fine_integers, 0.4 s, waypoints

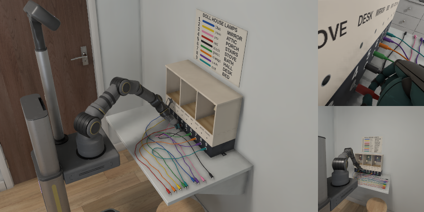R 617 71 23, 48 5 -88, -2 -100 -7, 1, tips 15 29 89, 15 48 91, 5 38 53. Base. Camera -234 -1272 1189, 40 74 -54, 88 -47 0
61686,7093,2306,-29835,532,-7585,136,1525,2878,8932,1545,4781,9114,515,3767,5259,0,0,0

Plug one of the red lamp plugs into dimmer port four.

61932,7160,2332,-29809,500,-7593,0,1701,4366,8190,1852,3337,8176,515,3770,5252,8,16,-2
